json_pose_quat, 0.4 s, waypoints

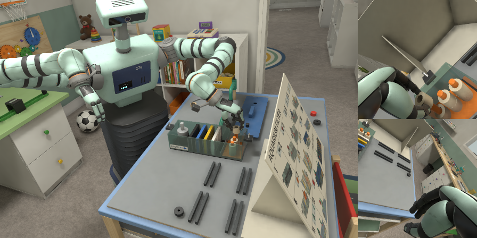R 461 -250 961, 0 0 -100, 100 0 0, 17, tips 12 24 105, 20 54 105, 5 55 106. L 682 145 850, 17 12 -98, -81 -55 -20, 10, tips 13 -23 104, 13 -55 105, 5 -37 53. Base. Camera 1226 -375 1364, -75 41 -52, 54 83 -11
{"right": {"position": [0.461, -0.250, 0.961], "rotation": [0.000, -0.706, -0.708, -0.002], "gripper": 0.017, "thumb": [0.012, 0.024, 0.105], "index": [0.020, 0.054, 0.105], "middle": [0.005, 0.055, 0.106]}, "left": {"position": [0.682, 0.145, 0.850], "rotation": [0.090, -0.880, 0.463, -0.047], "gripper": 0.010, "thumb": [0.013, -0.023, 0.104], "index": [0.013, -0.055, 0.105], "middle": [0.005, -0.037, 0.053]}, "base": [0.000, 0.000, 0.000]}

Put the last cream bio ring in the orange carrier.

{"right": {"rotation": [0.000, -0.702, -0.712, -0.002], "thumb": [0.013, 0.025, 0.105], "middle": [0.005, 0.054, 0.106]}, "left": {"position": [0.682, 0.145, 0.820], "rotation": [0.089, -0.880, 0.464, -0.047], "gripper": 0.000, "thumb": [0.013, -0.033, 0.101], "index": [0.014, -0.046, 0.102]}}
